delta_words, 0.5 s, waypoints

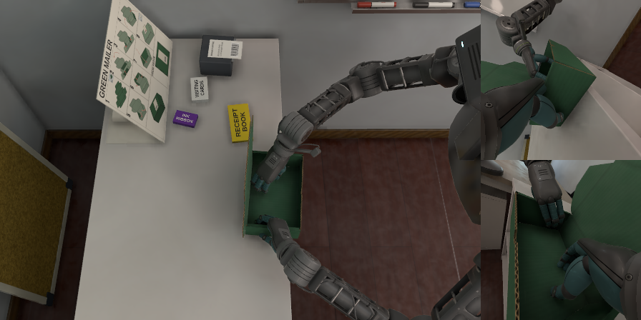R 91 1349 586, -1 100 0, -70 0 -71, 42, tips 14 17 125, 21 74 126, 4 75 125, -12 75 121. L 65 1344 416, -55 83 14, -6 13 -99, 3, tips 11 -48 121, 19 -65 123, 4 -67 124, -13 -69 122. Base. Camera 2147, 0 90 44, 100 0 0

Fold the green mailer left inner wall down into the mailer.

R right 8 down 16 away 1 tipright 1 close 2t509504500i500505500m500500500r500501500 L right 2 down 26 away 2 tipnear 1 tipright 1 close 3t510467478i500516494m500508497r501507498 B500500500
